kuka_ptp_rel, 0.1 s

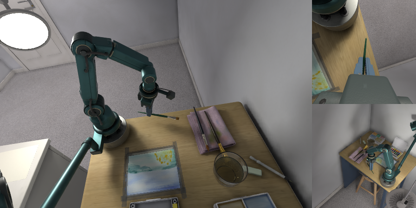R joints -11 12 122 12 54 -154, 183 33 809, -17 13 -98, 38 92 6, 6. Camera 265 -400 1350, -7 66 -75, 98 -8 -16

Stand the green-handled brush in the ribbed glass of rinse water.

PTP_REL {A1 5.75, A2 2.19, A3 -6.28, A4 1.72, A5 4.38, A6 -2.18}
GRIP(0.0)
